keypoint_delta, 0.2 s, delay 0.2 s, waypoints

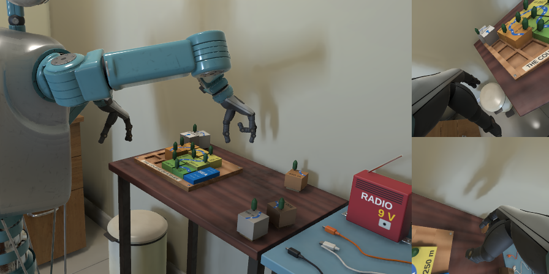R 124 434 1236, 2 99 -15, 99 1 16, 39, tips 15 10 124, 15 84 125, 7 44 74. L -280 501 1368, -11 99 -13, -63 -17 -75, 96, tips 15 12 123, 21 -106 124, 4 -106 125. Base. Camera 559, 2 33 94, 100 -5 0

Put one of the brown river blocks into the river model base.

R599500447514502500491501553t499499500i500500500m500500500 L500500500501501501501500501 B501500500
